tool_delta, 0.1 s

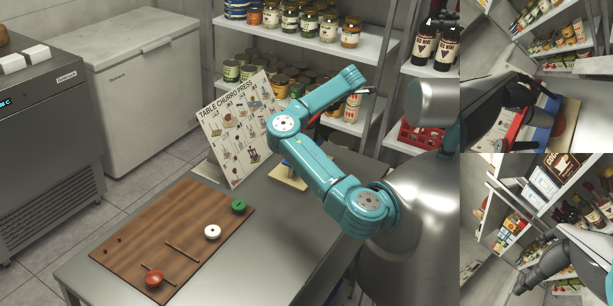R 650 444 1319, -81 -3 58, 58 2 81, 96, tips 15 -12 123, 21 106 124, 4 106 125. L 332 759 1244, 0 100 1, 33 1 -94, 0, tips 33 -78 95, 28 -101 125, 6 -41 64. Base. Camera 991, 0 59 81, 100 0 0

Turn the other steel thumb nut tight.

R500500500 L494502500500500499500t500500500i500493498m500500501 B500500500
